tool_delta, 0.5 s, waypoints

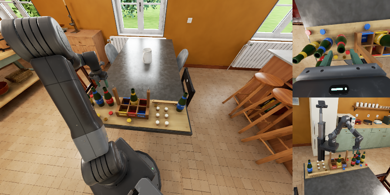R -341 512 587, 0 100 0, 100 0 -10, 56. Base. Head -49 48. Camera 763, 0 74 67, 100 0 0

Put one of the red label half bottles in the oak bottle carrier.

R502500533500500500500 B500500500 E501500
